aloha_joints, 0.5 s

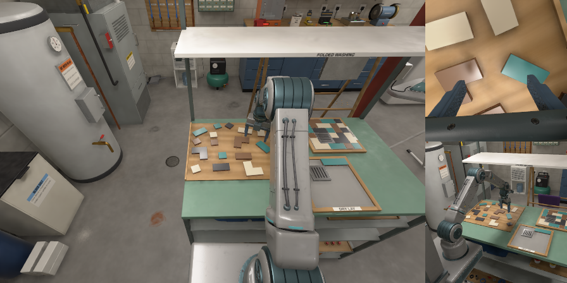R joints 2 49 -5 80 5 52 14, 665 -56 66, 0 0 -100, -39 -92 0, 88. Torso joints 545. Base. Camera 4 152 717, 69 1 -72, 2 -100 0
[0.038, 0.851, -0.087, 1.395, 0.083, 0.901, 0.248, 0.80, 0.545, 0.000, 0.000, 0.000]

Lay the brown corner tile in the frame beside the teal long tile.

[-0.019, 0.898, -0.026, 1.322, 0.032, 0.918, 0.133, 0.80, 0.545, 0.000, 0.000, 0.000]
